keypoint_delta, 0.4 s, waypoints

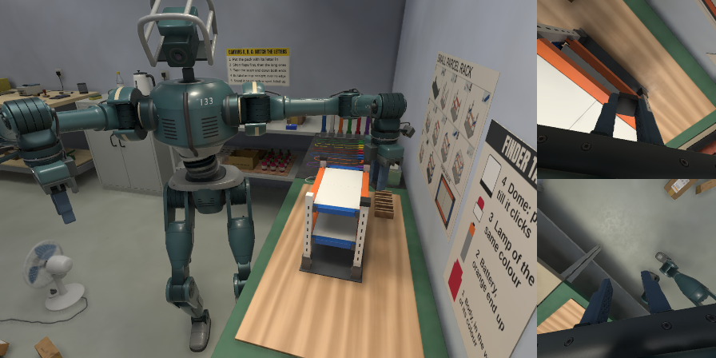R -442 340 543, 0 100 0, -71 0 71, 41. L 286 383 727, 0 100 0, 23 0 -97, 24. Base. Camera 645, -1 45 89, 100 3 0

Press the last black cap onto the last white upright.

R500500500503500497497500503 L350466460484501523512501476
